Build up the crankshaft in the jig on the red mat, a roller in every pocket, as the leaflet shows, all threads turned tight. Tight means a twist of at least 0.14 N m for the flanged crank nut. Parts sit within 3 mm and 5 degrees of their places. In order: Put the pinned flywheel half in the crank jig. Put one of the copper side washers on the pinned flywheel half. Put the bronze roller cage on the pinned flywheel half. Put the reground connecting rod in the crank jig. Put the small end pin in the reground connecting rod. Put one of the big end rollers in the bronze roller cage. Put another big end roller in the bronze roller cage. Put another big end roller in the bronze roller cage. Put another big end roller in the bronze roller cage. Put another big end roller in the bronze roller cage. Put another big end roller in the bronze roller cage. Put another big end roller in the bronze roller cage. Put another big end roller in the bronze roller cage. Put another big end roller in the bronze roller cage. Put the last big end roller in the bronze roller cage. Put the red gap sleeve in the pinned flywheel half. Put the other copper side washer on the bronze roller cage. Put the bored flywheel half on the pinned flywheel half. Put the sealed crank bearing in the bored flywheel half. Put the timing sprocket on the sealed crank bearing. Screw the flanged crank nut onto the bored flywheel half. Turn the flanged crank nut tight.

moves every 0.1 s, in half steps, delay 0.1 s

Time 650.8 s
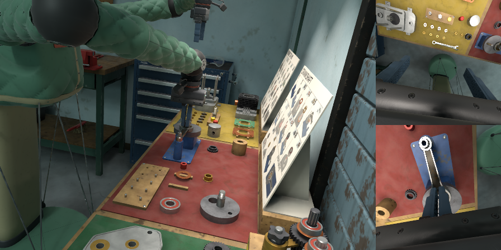C520 R508595507500600500402500521005e441507405 L515530594500600500481500402110e478498712

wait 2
R497498499
hold
R497498499500500500511
hold
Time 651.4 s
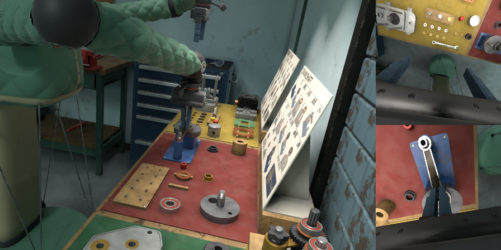C520 R508596507499600500402500521005e442507405 L515530594500600500481500402110e478497712

hold
hold
R497486497
R494464492
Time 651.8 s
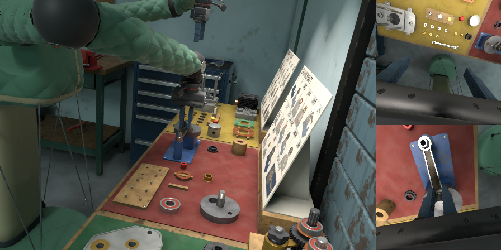C520 R508596507499600499402499521016e442507405 L515530594500600500481500402110e478498712

R489452474e479482485
R478454446e457484468
R468470416e431496448
R460494393e417512441
